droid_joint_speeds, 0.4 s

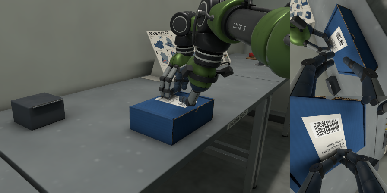R joints -23 18 76 -5 -95 -74, 526 42 88, -6 56 -83, -10 82 56, 0, tips 0 1 143, 12 5 146, -12 5 146. L joints -27 -23 122 -6 -89 5, 412 85 132, 74 -23 -63, -56 31 -77, 20, tips 0 19 146, 12 -18 147, -12 -18 147. Torso joints 692. Base. Camera -53 531 317, 78 -54 -30, -57 -82 1

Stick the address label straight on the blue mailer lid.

[0.00, 0.00, 0.00, 0.00, 0.00, 0.00, 1.00, 0.000, 0.000, 0.000, 0.000, 0.000, 0.000, 0.000, 0.000, 0.000, 0.52, 0.30, -0.13, 0.08, -0.43, -1.46, 0.84, 0.000, 0.000, 0.000, 0.000, 0.000, 0.000, 0.000, 0.000, 0.000, 0.000, 0.000, 0.000, 0.000]
